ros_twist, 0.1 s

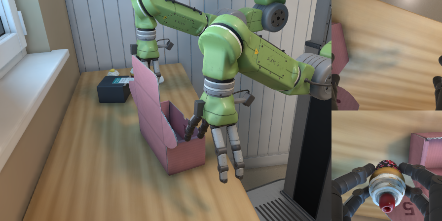R 556 -189 945, 9 0 -100, -1 100 -1, 33, tips 18 -24 146, 18 25 146, -18 27 146, -18 -25 146. L 548 241 927, 10 0 -99, -1 100 0, 126, tips 18 83 143, 18 -83 143, -18 -82 143, -18 82 143. Base. Camera 816 722 1326, -29 -84 -46, -93 36 -6

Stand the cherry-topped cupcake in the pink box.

right_twist: {linear: {x: -0.005, y: 0.271, z: -0.001}, angular: {x: -0.01, y: -0.09, z: 0.00}}
right_gripper: {position: 0.018}
right_thumb: {thumb_x: 0.000, thumb_y: 0.000, thumb_z: 0.000}
right_index: {index_x: 0.000, index_y: 0.000, index_z: 0.000}
right_middle: {middle_x: 0.000, middle_y: 0.000, middle_z: 0.000}
right_ring: {ring_x: 0.000, ring_y: 0.000, ring_z: 0.000}
left_twist: {linear: {x: 0.000, y: 0.000, z: 0.000}, angular: {x: 0.00, y: 0.00, z: 0.00}}
left_gripper: {position: 0.126}
left_thumb: {thumb_x: 0.000, thumb_y: 0.000, thumb_z: 0.000}
left_index: {index_x: 0.000, index_y: 0.000, index_z: 0.000}
left_middle: {middle_x: 0.000, middle_y: 0.000, middle_z: 0.000}
left_ring: {ring_x: 0.000, ring_y: 0.000, ring_z: 0.000}
cmd_vel: {linear: {x: 0.000, y: 0.000}, angular: {z: 0.00}}
